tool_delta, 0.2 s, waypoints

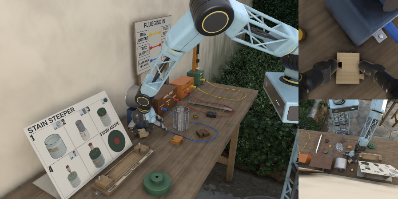R -58 662 1112, -11 90 42, 96 -2 29, 36, tips 0 -31 175, 30 121 160, 0 29 177, -30 121 160. Camera 690, -1 40 92, 100 3 0

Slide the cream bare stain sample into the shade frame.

R500500499500500500485t500512496i500492506m500481494r500492506
